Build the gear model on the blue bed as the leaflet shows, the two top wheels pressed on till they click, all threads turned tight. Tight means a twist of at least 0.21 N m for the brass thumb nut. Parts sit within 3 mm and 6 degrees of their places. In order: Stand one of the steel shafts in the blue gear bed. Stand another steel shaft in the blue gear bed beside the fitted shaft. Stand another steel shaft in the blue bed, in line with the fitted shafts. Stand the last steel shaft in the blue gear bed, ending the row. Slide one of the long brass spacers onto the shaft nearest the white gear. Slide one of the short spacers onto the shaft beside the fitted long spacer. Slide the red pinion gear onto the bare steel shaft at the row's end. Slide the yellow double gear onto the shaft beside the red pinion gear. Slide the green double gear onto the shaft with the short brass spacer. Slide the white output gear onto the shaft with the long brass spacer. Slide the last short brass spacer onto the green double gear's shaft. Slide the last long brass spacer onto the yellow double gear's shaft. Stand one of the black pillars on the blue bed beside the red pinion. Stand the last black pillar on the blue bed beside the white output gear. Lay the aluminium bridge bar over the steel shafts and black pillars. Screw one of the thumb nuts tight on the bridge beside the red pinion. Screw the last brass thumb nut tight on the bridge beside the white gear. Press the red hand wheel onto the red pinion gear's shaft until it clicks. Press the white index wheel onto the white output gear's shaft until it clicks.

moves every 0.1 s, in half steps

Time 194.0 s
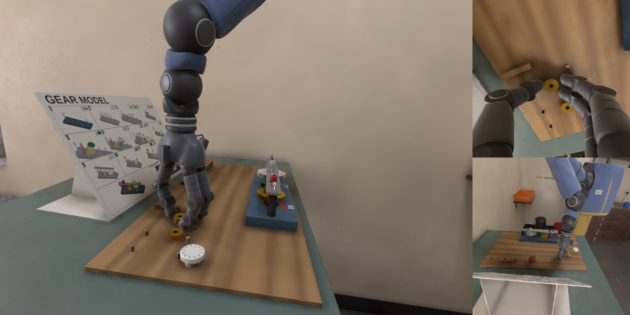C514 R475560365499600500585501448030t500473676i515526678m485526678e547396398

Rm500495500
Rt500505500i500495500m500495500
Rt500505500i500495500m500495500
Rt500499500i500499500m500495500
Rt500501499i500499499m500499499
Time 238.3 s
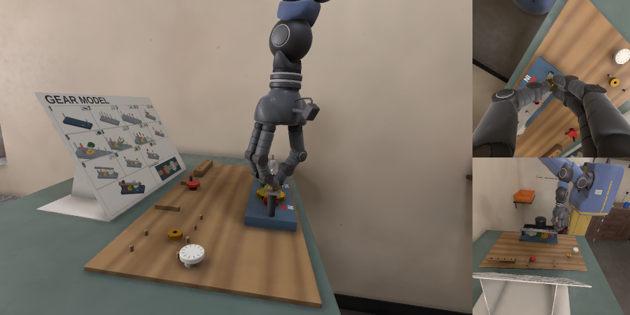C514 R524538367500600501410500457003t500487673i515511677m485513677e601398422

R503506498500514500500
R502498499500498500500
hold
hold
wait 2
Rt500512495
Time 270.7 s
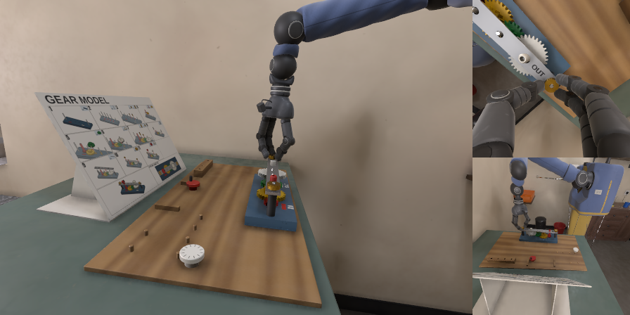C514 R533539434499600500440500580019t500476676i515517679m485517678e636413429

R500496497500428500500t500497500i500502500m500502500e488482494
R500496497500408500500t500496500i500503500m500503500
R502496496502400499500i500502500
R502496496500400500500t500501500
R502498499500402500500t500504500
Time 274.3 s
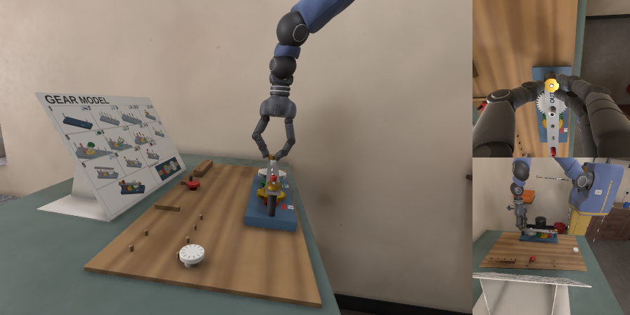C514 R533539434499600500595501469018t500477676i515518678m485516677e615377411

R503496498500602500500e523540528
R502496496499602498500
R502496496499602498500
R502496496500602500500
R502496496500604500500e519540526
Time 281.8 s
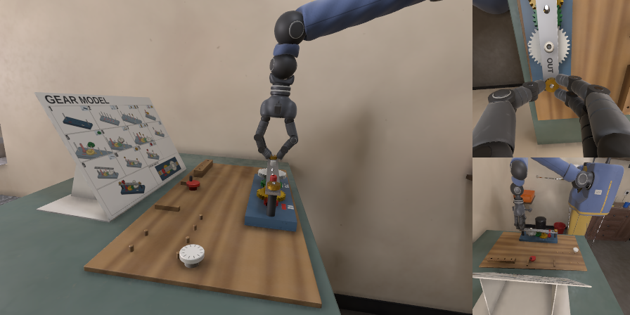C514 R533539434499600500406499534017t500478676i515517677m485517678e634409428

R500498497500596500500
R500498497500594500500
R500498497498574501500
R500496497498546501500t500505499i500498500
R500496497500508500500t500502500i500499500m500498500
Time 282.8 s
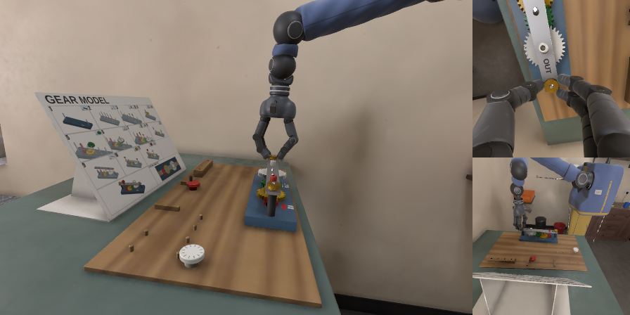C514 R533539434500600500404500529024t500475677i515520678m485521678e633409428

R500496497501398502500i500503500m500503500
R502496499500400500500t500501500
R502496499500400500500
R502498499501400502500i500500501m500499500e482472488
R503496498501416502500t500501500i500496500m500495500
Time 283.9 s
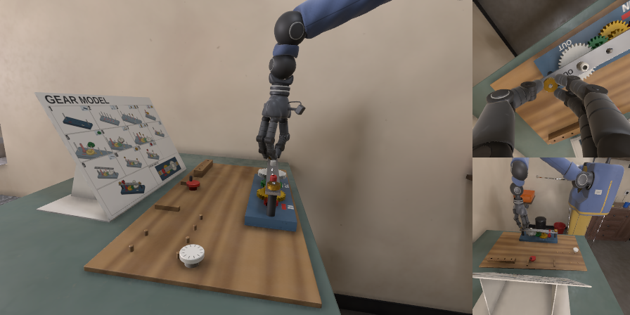C514 R533539434500600499433499425019t500474677i515515679m485516679e629398424

Rt500509497i500495497m500495497
Rt500517494i500490495m500490495
R502496499500508500500t500523491i500485493m500484493
R500496497500522500500
R500496497500532500500i500485494
R500496497501536502500
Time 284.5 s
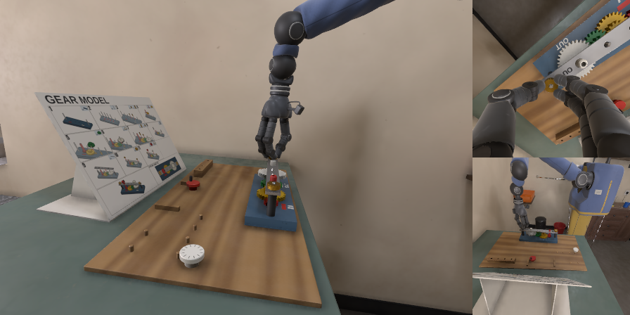C514 R533539434500600499424499435015t500477676i515514677m485515677e630400424

R500496497501536502500m500484494
R500496497500536500500
R500498497500536500500
R500498497500536500500
R502496496500534500500
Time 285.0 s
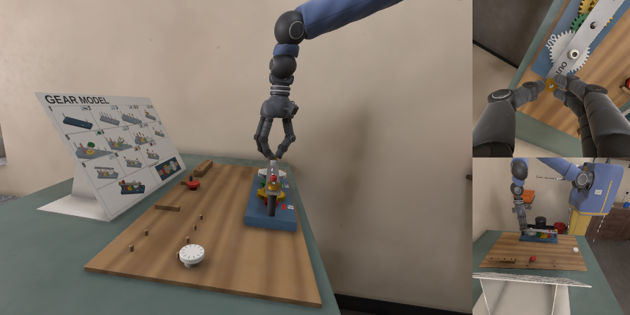C514 R533539434499600500407500464014t500477676i515513677m485515678e632403426

R502498496500534500500
R502498499500536500500
R502498499498536501500
R502500499498536501500t500517493i500489495e501512504
R503506498500534500500t500510497i500490496m500488496
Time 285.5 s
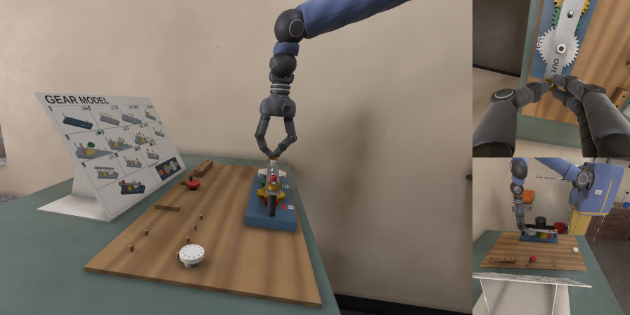C514 R532538434499600500400499496003t500486673i515510676m485512677e633405427

R503506498500534500500
R503506498500536500500t500511496i500489496m500487495
R503506498500536500500
R503506498500534500500t500512495i500488495m500486494
R503506498498534501500
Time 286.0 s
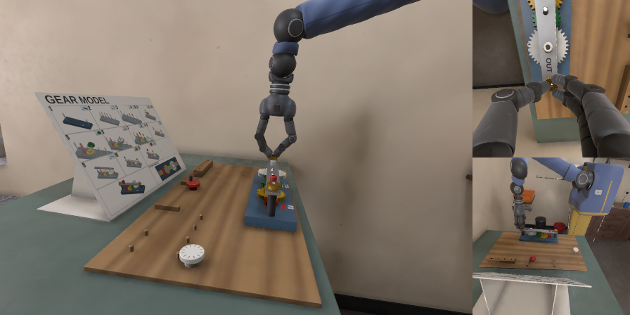C514 R532538434500600500404499528003t500486673i515510677m485512677e633408428

R505506497498536501500
R505506497500536500500
R505506497500536500500
R505506497500534500500
R505506497500534500500
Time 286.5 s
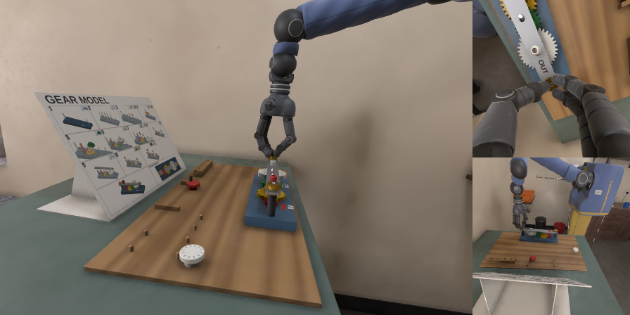C514 R532538434499600500418499557003t500486673i515510677m485512677e635411428

R505506497499536498500
R505506497499536498500
R505506497500536500500
R505506497500536500500
R505506497500526500500
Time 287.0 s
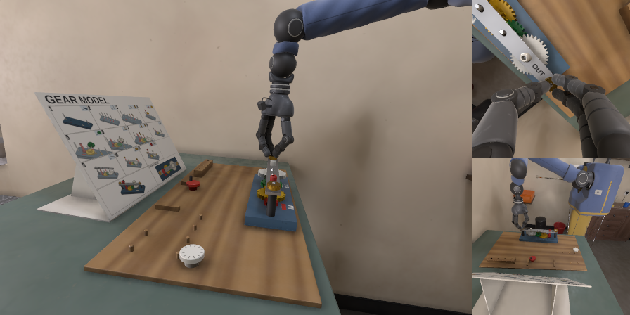C514 R532538434499600500441499581003t500486673i515510677m485512677e636413429

hold
hold
R502496499500500500500
hold
hold
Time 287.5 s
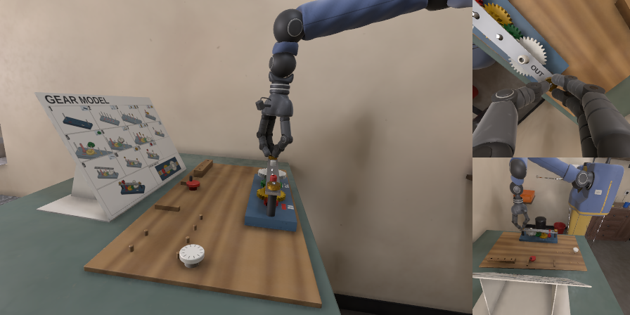C514 R532538434499600500445500583003t500486674i515510677m485512677e636414429

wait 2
R502500496t500511495i500490495m500488495
R504504495t500503498i500499497m500497497
R505506494t500493502i500510500m500508500
Rt500489503i500514501m500512501
Rt500486504i500514502m500512501
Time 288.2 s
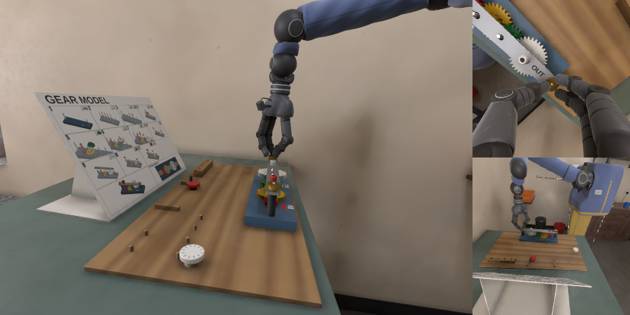C514 R533538434499600500445499584011t500486673i515519677m485520677e636414429

Rt500484505m500508501
Rt500483505i500503500m500503500
R502502499500500500500t500489503
R502496499t500501500i500499500m500499500
Rt500505499
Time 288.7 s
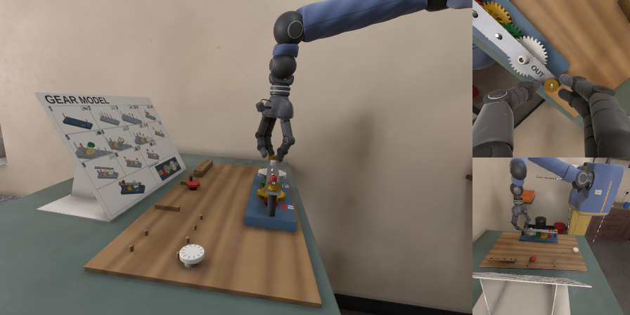C514 R533539434499600500445500584032t500470678i515524678m485525678e636414430

R502496496500494500500
R500496497500480500500
R502496499500458500500
R502498499500432500500
R500498497503414500500
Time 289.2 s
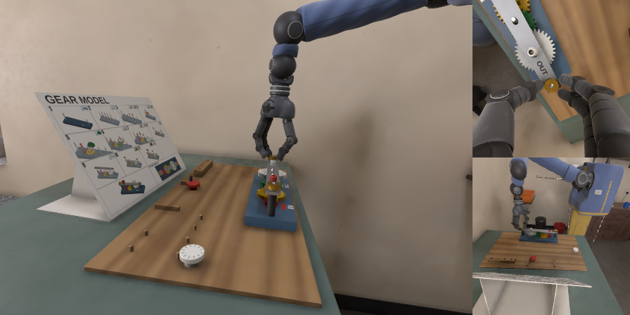C514 R533539434500600500418500557028t500474677i515524678m485524678e635412429

R500496497503408500500
R503494498500408500500
R503496498500408500500e487478492
R502496499500408500500
R500496497500410500500
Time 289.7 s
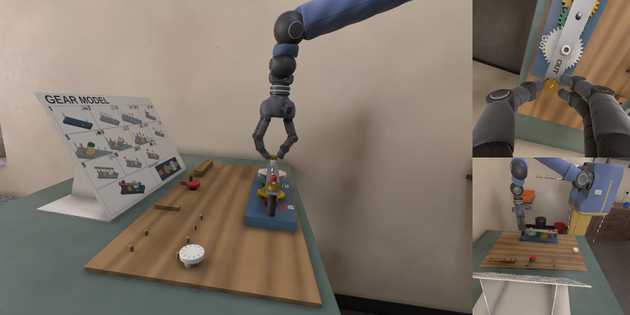C514 R533539434500600500403500475028t500474677i515524678m485524678e632406427

R500498497500420500500
R502498499501440502500e488484494
R503496498501462502500
hold
R502498499500496500500
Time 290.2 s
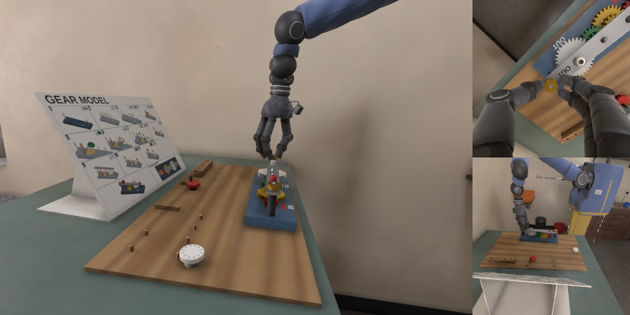C514 R533539434499600500420499440028t500474677i515524678m485524678e631401425

R502498499
Rt500505500i500495500m500496500
hold
Rt500501500m500496500
R500496497t500499499i500495500m500496500
Ri500495500m500496500
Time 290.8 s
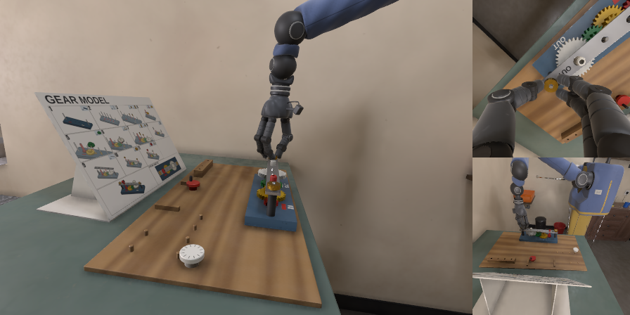C514 R533539434500600500420500439022t500475677i515519678m485520678e631401425

Rm500496500
Ri500495500m500495500
Ri500495500
Ri500499500m500499500
Rt500508498i500495498m500495498
Rt500517494i500489495m500489495
Rt500523490i500483492m500483492
R502496499500506500500t500521491
R502496499500520500500t500521492i500484493m500483493
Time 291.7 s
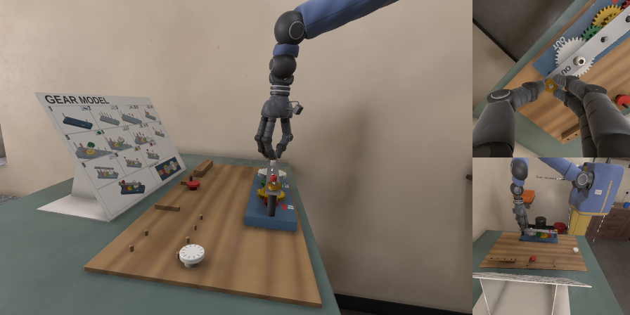C514 R533538434500600500419500441010t500480674i515511677m485514677e631401425

R502500499500532500500t500516495i500487495
R502504499500536500500t500511496i500488495m500487495
R502504499500536500500t500512495i500487494m500486494
R502504499500536500500
R502504499498534501500
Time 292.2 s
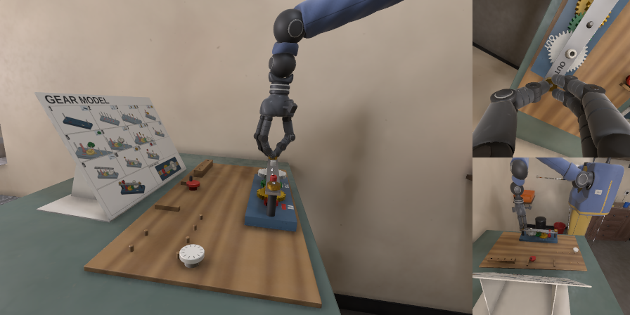C514 R532538434500600500406500467003t500486673i515510677m485512677e631404426

R504504499500524503500
R504504499501516502500
R503504498500514500500
R502504499500514500500
R502504499500514500500
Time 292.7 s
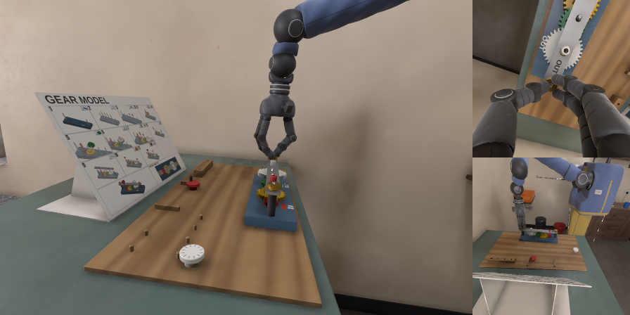C514 R533538434500600500402500482003t500486672i515509677m485513677e632405427

R503504500500514500500
R503504500498514501500
R503504500500516503500
R504504499501516502500
R504504499500514500500
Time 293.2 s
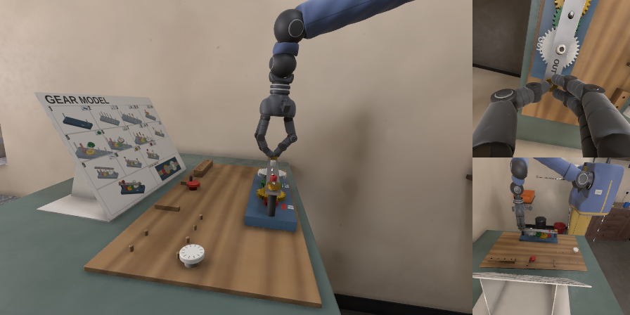C514 R533538434500600500400500493003t500486672i515509677m485513677e633406427

R503504500500514500500
R502498499501496502500
hold
hold
R502498499500502500500
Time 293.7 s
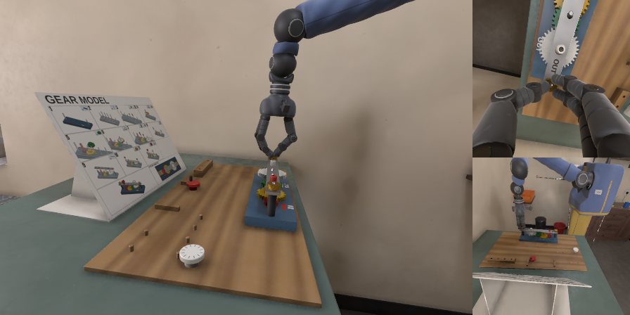C514 R532538434499600500400499493003t500486673i515509676m485513677e633406427

hold
R503496498
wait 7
Rt500511495
Rt500505498i500496497m500493497
R502498499t500494502i500508500m500504500
Rt500488504i500516502m500512501
